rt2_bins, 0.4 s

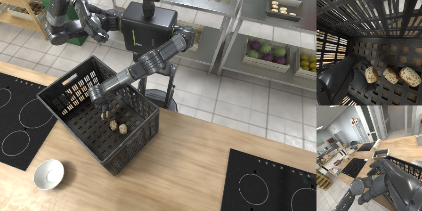R 324 -48 594, -22 83 -52, 97 22 -5, 96, tips 15 -12 123, 21 106 124, 4 106 125, -13 107 122, -28 104 102. L 492 -104 94, 45 8 -89, 81 38 44, 48, tips 15 -13 124, 24 -76 126, 6 -76 125, -10 -42 57, -22 -41 52. Camera 892 339 1134, -46 -14 -87, -31 95 1

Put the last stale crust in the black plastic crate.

0 128 128 128 128 128 128 0 128 128 128 128 128 128 128 128 128 128 128 128 128 128 128 126 123 100 135 122 130 166 128 128 128 128 128 128 128 128 128 128 128 128 128 128 128
